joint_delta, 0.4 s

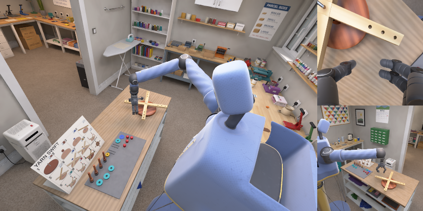R joints 99 37 -119 94 -68 6 3, 803 -268 117, -3 -1 -100, -80 60 2, 61, tips 0 -50 176, 15 33 161, -15 33 162. Torso joints 843. Base. Camera 89 475 1093, 40 -65 -65, -78 -61 13

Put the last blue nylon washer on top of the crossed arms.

R491461502535517480483482t500517486i500497498m500498498 T498 B500500500
